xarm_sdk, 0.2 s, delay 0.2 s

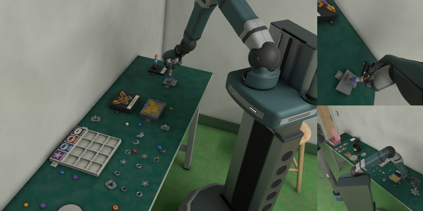R 115 -571 106, -29 -17 -94, 50 -87 0, 5, tips 15 37 124, 25 57 126, 6 56 125. Base. Camera 965 846 1083, -39 -70 -60, -89 45 6
arm.set_servo_cartesian([115.3, -570.6, 106.4, 179.9, 19.5, 29.7])
arm.set_gripper_position(43)
arm.move_thumb(15.4, 36.5, 124.4)
arm.move_index(24.9, 57.1, 126.3)
arm.move_middle(6.5, 55.7, 124.9)
base.move(0.0, 0.0, 0.0)

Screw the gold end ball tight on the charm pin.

arm.set_servo_cartesian([115.1, -571.3, 105.8, 180.0, 10.5, 18.2])
arm.set_gripper_position(0)
arm.move_thumb(16.4, 51.5, 119.4)
arm.move_index(21.9, 47.1, 122.2)
arm.move_middle(5.4, 50.1, 122.2)
